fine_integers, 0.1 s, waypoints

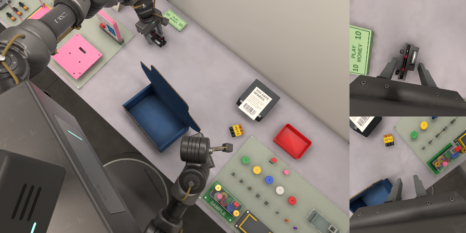R 404 -76 178, 23 -5 -97, -25 -97 -1, 30. L 536 474 16, 6 -22 -97, -96 -27 0, 56. Base. Camera 242 -151 1222, 14 22 -97, 84 -55 -1
40414,-7609,17847,30743,-3839,3619,3050,53573,47395,1581,23779,-18126,2749,5594,0,0,0

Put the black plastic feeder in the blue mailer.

40446,-7672,17790,30672,-3795,3766,3124,53694,47379,1635,23854,-18045,2732,2894,-7,0,-6
